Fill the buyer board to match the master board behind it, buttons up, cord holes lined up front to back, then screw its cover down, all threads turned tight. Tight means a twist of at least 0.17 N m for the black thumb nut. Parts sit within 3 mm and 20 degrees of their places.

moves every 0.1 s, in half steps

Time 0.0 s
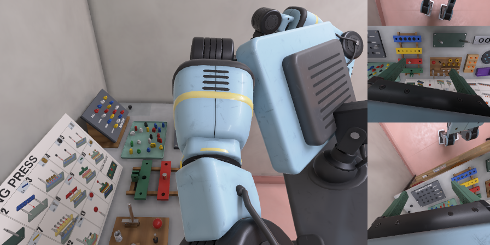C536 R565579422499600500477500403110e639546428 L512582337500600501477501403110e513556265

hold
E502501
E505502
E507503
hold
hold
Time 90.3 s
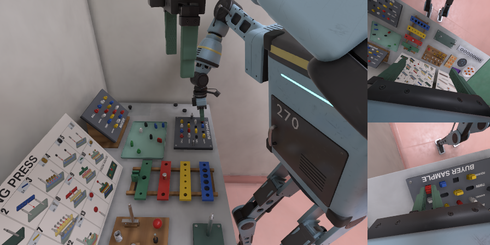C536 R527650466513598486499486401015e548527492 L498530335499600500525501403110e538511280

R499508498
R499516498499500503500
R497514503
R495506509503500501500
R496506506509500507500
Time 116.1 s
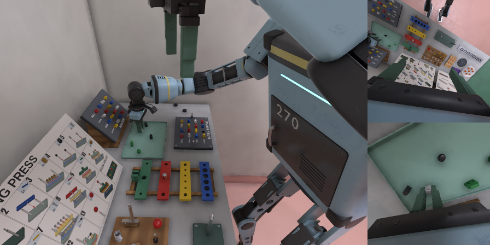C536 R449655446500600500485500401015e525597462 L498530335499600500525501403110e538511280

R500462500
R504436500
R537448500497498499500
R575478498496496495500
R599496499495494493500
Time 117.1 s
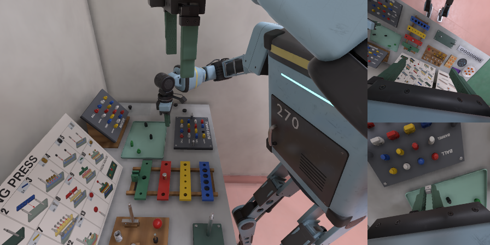C536 R483644446505600494491495401015e551588487 L498530335499600500525501403110e538510280

R598500497493494494500e555426551
R585500496493496494500e550452532
R580500495496496495500e564500513
R591502495496494495500e591538500
R599500499494494496500e601536494
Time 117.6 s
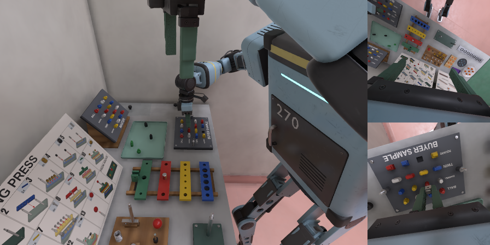C536 R508644445509599490495490401015e569582495 L498530335499600500525501403110e538510280

R595502500493496494500e592520493
R575508498496496495500
R540524499498496496500
R511536500499498498500
R500526500
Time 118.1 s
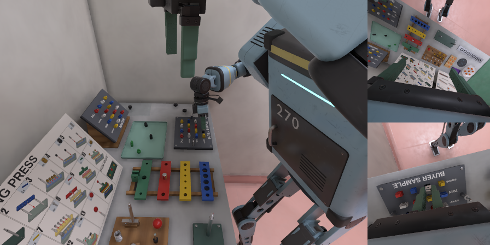C536 R527649446513598486499486401015e585586494 L498530335499600500525501403110e538510280

hold
hold
hold
R500510500
R501516502501502502500
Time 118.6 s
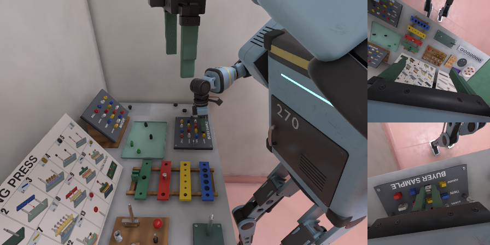C536 R527650446513598486499486401015e585586493 L498530335499600500525501403110e538510280

R497512503
R496506506501500502500
R497506503507500508500
R498508501514500514500
R500508500518500518500
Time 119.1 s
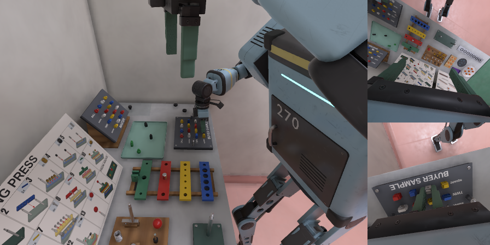C536 R527653446509599490499490401015e587587493 L498530335499600500525501403110e538511280

R502506499518500518500
R501504497512500513500
hold
hold
hold
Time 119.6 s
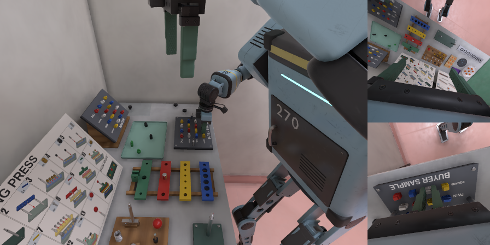C536 R527654446498600500499500400015e589587492 L498530335499600500525501403110e538511280

R500500500500500500510
R500500500500500500508
hold
hold
R500486500
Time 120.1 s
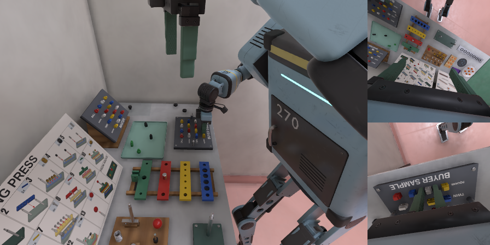C536 R527654446498600500499500400023e589587492 L498530335499600500525501403110e538511280

R500460500
R484446509500512500514
R456450524499532498500
R432466539499544498500
R419486546500548500500
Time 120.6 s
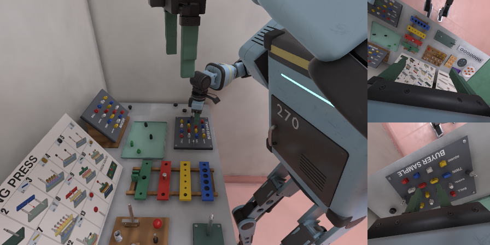C536 R519643450498600500479500402037e584587493 L498530335499600500525501403110e538510280

R416496547500550500500
R414500548500550500500
R414498550500550500500
R414496550500550500500
R412492549500548500500
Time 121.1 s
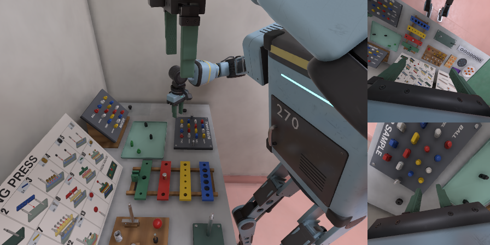C536 R493642465499600500432500426037e567588492 L498530335499600500525501403110e538510280

R414488548500548500500
R414486548501548502500
R414486548501550502500
R414486548501550502500
R412486549501548502500
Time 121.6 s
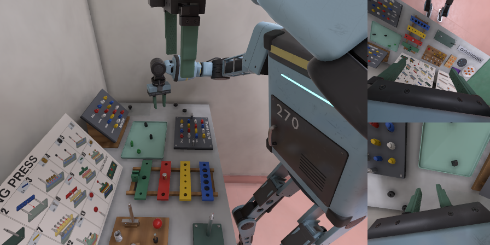C536 R469638478500600500406500465037e548589486 L498530335499600500525500403110e538510280

R417488547501548502500
R430490539501550502500
R450492527502538499500
R479498511502516499500
hold
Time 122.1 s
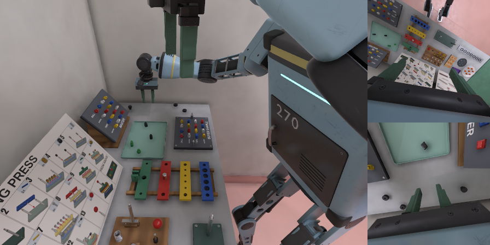C536 R455635485500600500400500496037e532588477 L498530335499600500525501403110e538510280

hold
R499500498501500502500
hold
hold
R501500502
R503500503 B500500501
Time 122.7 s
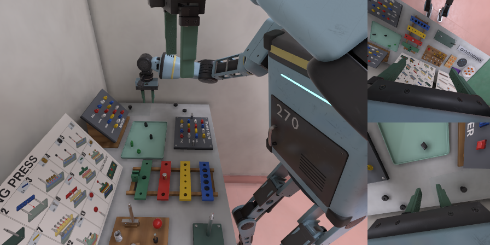C536 R455636485500600500400500496037e532588477 L498530335499600500525501403110e538511280

R506500504 B500499503
R507500506500502500500 B499499504
R507500508 B499499505
R511500511500502500500 B499499507
R513500512500504500500 B499498508
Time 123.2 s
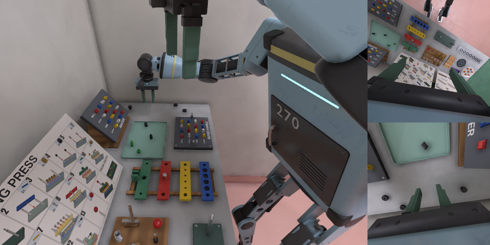C536 R456636485499600500400499496037e532588478 L498530334499600500526501404110e539511279

R514500514500504500500 B498497509
R516500515500504500500 B498497510
R519500516500504500500 B498497512
R521500518500506500500 B498497513
R522500520500506500500 B498497514
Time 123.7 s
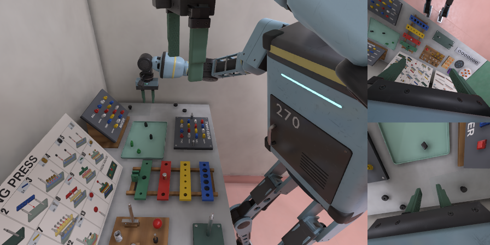C536 R456636485499600500400499496037e533588480 L500530332499600500531501405110e543511279

R524502521500506500500 B498497515
R526500523500506500500 B497496516
R527500525499506498500 B497495517
R529500527499508498500 B497495518
R531500529500508500500 B497496519
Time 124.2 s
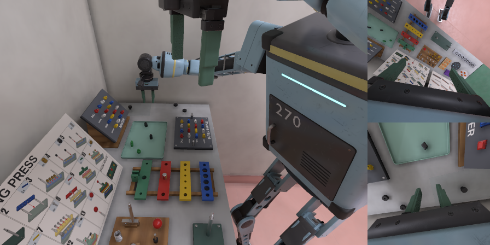C536 R456636485500600500400500496037e533586484 L503530328499600500537501407110e550511278

R533500528500508500500e533488524 B497496520
R534500527500508500500e533488523 B497495521
R534500529500508500500 B497494522
R534502532500508500500 B496494522
R535502534500510500500 B496495522
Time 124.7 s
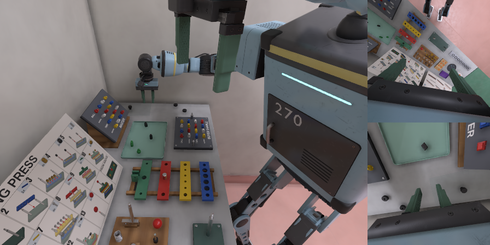C536 R455636484499600500400499496037e533584487 L507530323499600500544501410110e557510277

R538500532500510498500 B496495523
R537498530500508498500 B496494523
R535500533500508500500 B496494524
R537502536500510500500 B497494524
R538500536500510500500 B497494524
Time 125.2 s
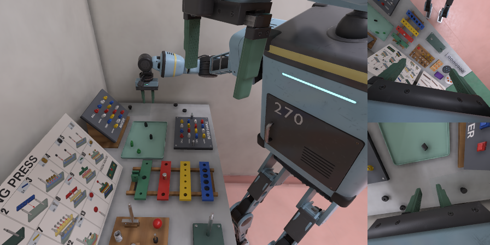C536 R455636484499600500400499496037e532587488 L512530318499600500552501415110e566510276

R539500535500510500500e537508513 B496494525
R539502533500510500500 B496494525
R540500534500510500500 B496494524
R539500535502510498500 B496494524
R537500535502508498500 B496494524
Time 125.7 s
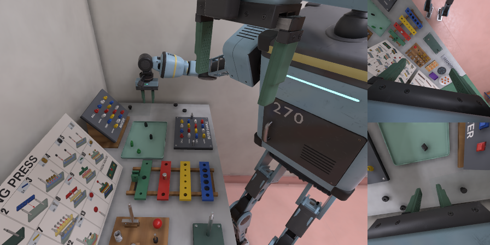C536 R456636484499600500400499496037e532590488 L517530314499600500559501419110e575510277

R536500534500508500500 B496494524
R537500533500510500500 B496494523
R537500533500510500500 B496494523
R536502532500508500500 B497495523
R536502531500508500500 B497495523
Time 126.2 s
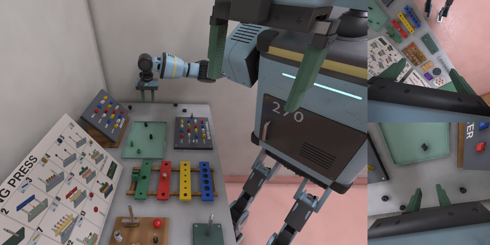C536 R455636484499600500400499495037e532593487 L523530309499600500567501426110e584510278

R533500529500510498500 B497495522
R531500530500508498500 B496495521
R530500530500508500500e531498510 B496495520
R530500529500508500500 B497495519
R528500525500508500500 B497495518
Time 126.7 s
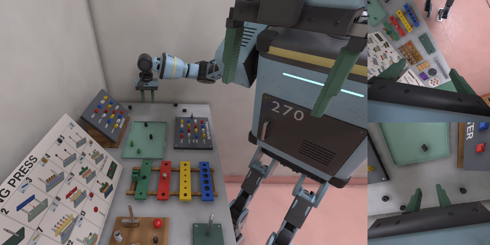C536 R455636484500600500400500495037e531594487 L529530306499600500573501431110e592510280

R526500523500506500500 B497496517
R526500523500506500500 B498496517
R526500524500506500500 B498496516
R522500521500506500500 B498496514
R518500519500506500500 B498497513
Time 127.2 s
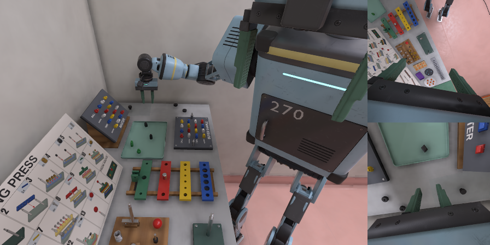C536 R455636483499600500400499495037e531595486 L532530304499600500577501436110e597510282

R519502517 B498497512
R519500515500504498500 B498498511
R515500514 B498498510
R511500511500504500500 B498498508
R509500511 B499498507
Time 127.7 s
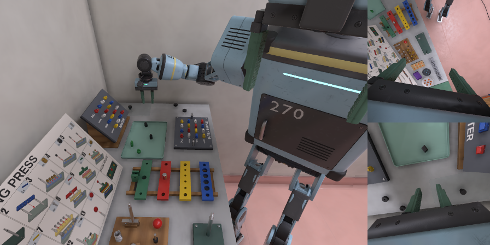C536 R455636483500600500400500495037e531596486 L535530303499600500579501439110e601510284

R508500508500502500500 B499498506
R507500506 B499499505
R505500504
R504500501 B500500501
R502500501
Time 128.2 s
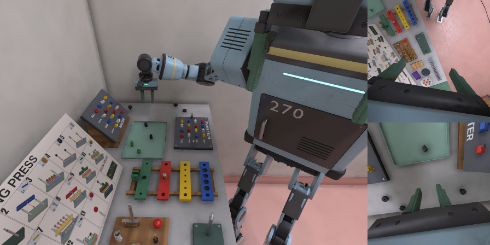C536 R455636483500600500400500495037e531596486 L537530303499600500580501440110e603510284

R500500500500502500500
hold
R500500500
hold
hold
R474512517e480476511
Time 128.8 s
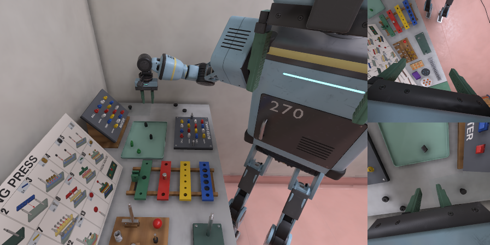C536 R455636483500600500400500495037e531596486 L537530302499600500580501440110e603510284

R446522534e455462512
R429528543
R424530546
R421532547
R424530546
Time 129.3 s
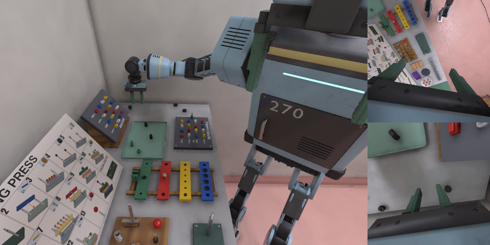C536 R437643494500600499400500495037e513588483 L537530302499600500580501440110e603510284

R431526542
R442522535
R464512523
R486502511
hold
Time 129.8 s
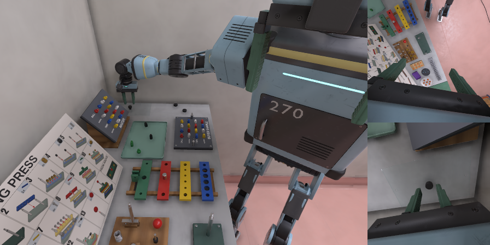C536 R425648501500600499400500495037e496582475 L536530302499600500580501440110e603510284

hold
R498528499502498501500
R496550499
R498542499
R498520499
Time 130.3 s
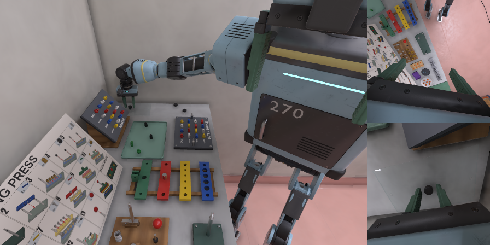C536 R424655501500600500400500494037e494584472 L536530302499600500580501440110e603510284

R502508501
hold
hold
R498500499500500500463
hold
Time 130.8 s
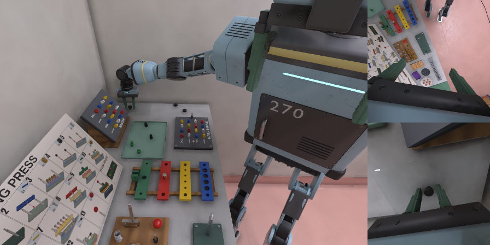C536 R425657501500600500400500494028e494584471 L537530302499600500580501440110e603510284

hold
hold
R500492500500502500500
R500458500500506500500
R506426500500508500500
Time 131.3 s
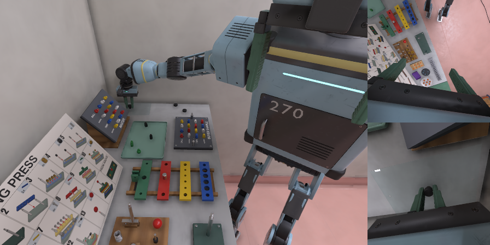C536 R424655501500600500400500496021e495583473 L536530302499600500580501440110e603510284

R532426499
R561446499
R584466500
R597480498e604522542
R602490493498498499500
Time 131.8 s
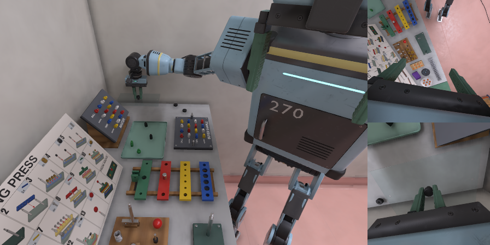C536 R441639502499600501400499499021e517586486 L536530302499600500580501440110e603510284

R602496489498496499500
R599502482498486499500
R597504477499474498500
R589502468499466498500
R580502461498462499500
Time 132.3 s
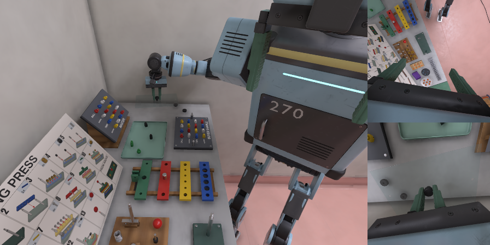C536 R468638497499600501402499481021e545591491 L537530302499600500580501440110e603510284

R571504452498460499500
R560504445498460499500
R549502442498462499500
R539502441499462498500
R530502440499460498500
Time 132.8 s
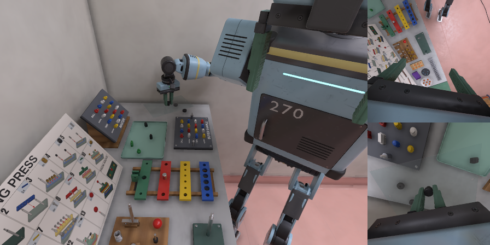C536 R483638483499600501415500447021e560590490 L537530302499600500580501440110e603510284

R524502442498460499500
R519502445498462499500
R517500444500462500500
R514500448500462500500
R511500449498464499500
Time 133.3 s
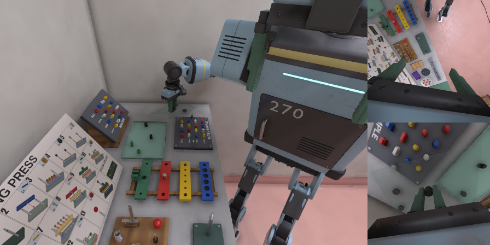C536 R489639468499600501441500420021e563589490 L537530302499600500580501440110e603510284

R508500452498462499500
R509500455500462500500
R509502457500462500500
R506506458500462500500
R505508462500462500500
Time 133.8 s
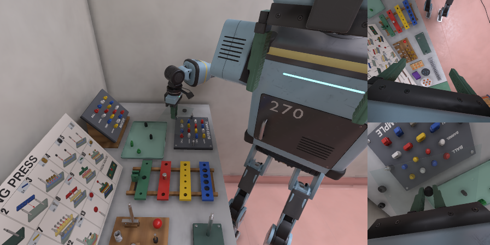C536 R491640455499600500473500404021e559587492 L537530302499600500580501440110e603510284

R504508466500464500500
R504508472500468500500
R504508478501474498500
R502504486
R499500496498496499500
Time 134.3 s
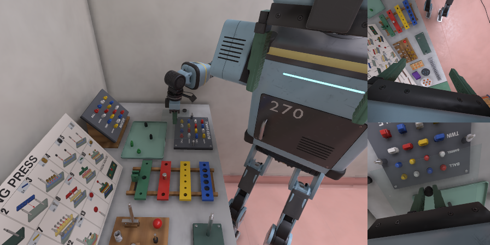C536 R492642449499600501499501400021e555586493 L537530302499600500580501440110e603510284

hold
hold
hold
hold
R499500498 B500500498
R497500495502498501500 B501501496
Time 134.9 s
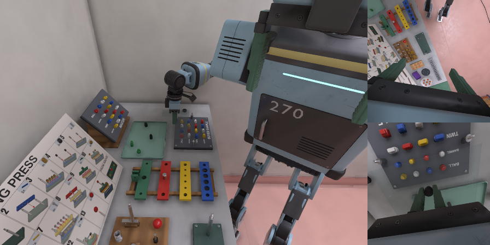C536 R492642449499600500499500400021e555586493 L536530303499600500580501440110e602510284

R495500494 B501501495
R493498494500498500500 B501502494
R492498493500498500500 B501502493
R490498491500496500500 B501502491
R491500489500496500500 B501502490
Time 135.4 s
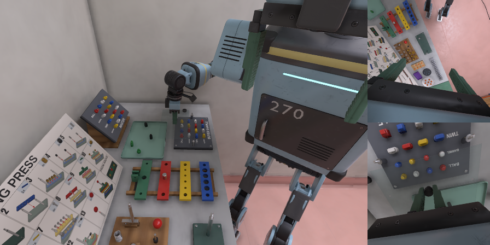C536 R492642449499600501500501400021e555586493 L535530303499600500578501438110e600510283

R489500489500496500500 B502502489
R487500488500496500500 B502503488
R485500486500494500500 B502503487
R487498485500494500500 B503503485
R485498484500494500500 B503504484
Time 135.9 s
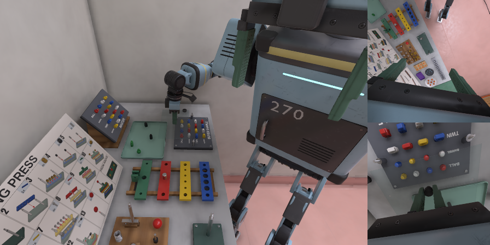C536 R492642449499600501499501400021e554587494 L531530305499600500575501434110e595510282

R481500484500494500500 B503504483
R483500482500492500500e469498502 B503504483
R481498482500492500500e469496504 B503504482
R479498480500492500500 B503504480
R479500480500492500500 B503504479
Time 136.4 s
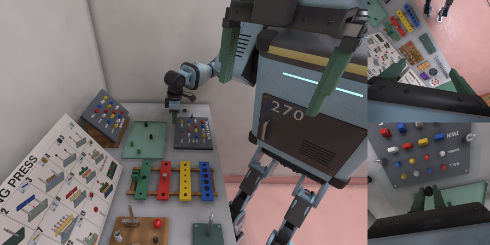C536 R492642449499600501500501400021e554588494 L527530307499600500571501430110e589510280

R479500479500492500500 B503505479
R479498479498492500500 B503505479
R478498477500492500500 B504505478
R478500478500490502500 B504505477
R476500476500490502500 B504505477
